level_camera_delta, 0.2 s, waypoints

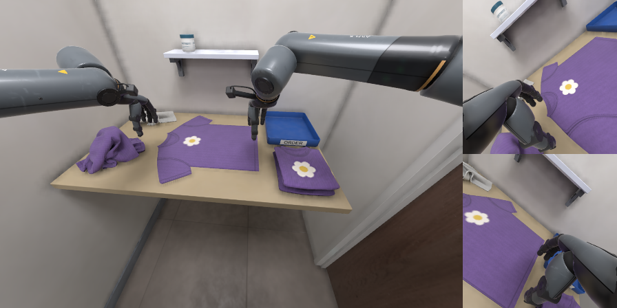R 75 276 465, 0 100 0, 7 0 100, 73, tips 17 2 123, 28 91 125, 6 92 125, -17 92 121. L -295 273 482, 0 100 0, -8 0 -100, 72, tips 17 -2 124, 28 -91 125, 6 -91 125, -17 -92 121. Base. Head 0 40. Camera 429, 0 64 77, 100 0 0

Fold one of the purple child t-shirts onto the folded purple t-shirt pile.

R499535506500501500501t500500500i500500500m500500500r500500500 L505536512501501499500t500500500i500501500m500500500r500500500
